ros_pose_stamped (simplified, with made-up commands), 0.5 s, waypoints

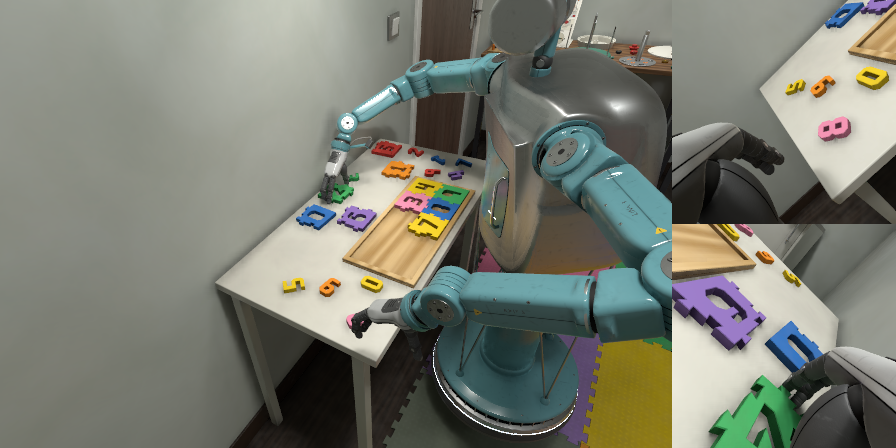R 561 -278 15, 2 3 -100, 47 88 4, 96, tips 16 -18 120, 21 101 125, 4 91 125. L 409 381 104, 0 1 -100, -88 48 0, 96, tips 15 12 123, 21 -106 124, 4 -106 125. Base. Camera 430 874 766, 10 -79 -61, -100 -7 -7
right_pose: {position: {x: 0.5614, y: -0.2779, z: 0.0149}, orientation: {x: 0.242, y: 0.970, z: 0.018, w: 0.006}}
right_gripper: {position: 0.0960}
right_thumb: {thumb_x: 0.0155, thumb_y: -0.0183, thumb_z: 0.1196}
right_index: {index_x: 0.0211, index_y: 0.1011, index_z: 0.1255}
right_middle: {middle_x: 0.0043, middle_y: 0.0909, middle_z: 0.1251}
left_pose: {position: {x: 0.4087, y: 0.3813, z: 0.1044}, orientation: {x: -0.511, y: 0.860, z: 0.002, w: 0.002}}
left_gripper: {position: 0.0960}
left_thumb: {thumb_x: 0.0152, thumb_y: 0.0120, thumb_z: 0.1231}
left_index: {index_x: 0.0212, index_y: -0.1057, index_z: 0.1242}
left_middle: {middle_x: 0.0041, middle_y: -0.1062, middle_z: 0.1253}
base: {forward: 0.0000, left: 0.0000, turn_left: 0.000}

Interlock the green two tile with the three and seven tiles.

right_pose: {position: {x: 0.5535, y: -0.2727, z: 0.0542}, orientation: {x: 0.242, y: 0.970, z: 0.018, w: 0.006}}
right_thumb: {thumb_x: 0.0155, thumb_y: -0.0166, thumb_z: 0.1199}
right_index: {index_x: 0.0211, index_y: 0.1012, index_z: 0.1254}
right_middle: {middle_x: 0.0043, middle_y: 0.0890, middle_z: 0.1250}
left_pose: {position: {x: 0.4087, y: 0.3810, z: 0.1046}, orientation: {x: -0.511, y: 0.860, z: 0.002, w: 0.002}}
base: {forward: -0.0001, left: -0.0001, turn_left: 0.000}
